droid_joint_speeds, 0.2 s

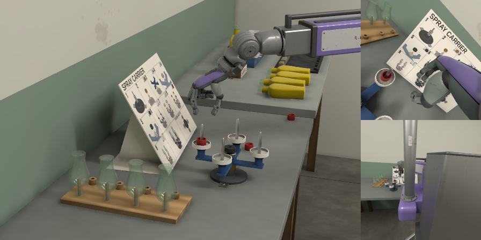R joints -32 87 64 -17 -53 29, 619 320 168, 0 0 -100, 99 15 0, 38, tips 15 21 122, 24 74 123, 6 73 123, -9 31 78, -18 32 70. Torso joints 701. Base. Camera 207 1932 720, 27 -90 -33, -96 -30 2

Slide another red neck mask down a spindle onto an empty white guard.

[0.53, -0.10, -0.076, 0.90, 0.30, -1.56, 0.60, 0.000, 0.000, 0.000, 0.000, 0.000, 0.000, 0.000, 0.000, 0.000, 0.000, 0.000, 0.000, -0.002, 0.005, 0.004, 0.000, 0.000, 0.000, 0.00]
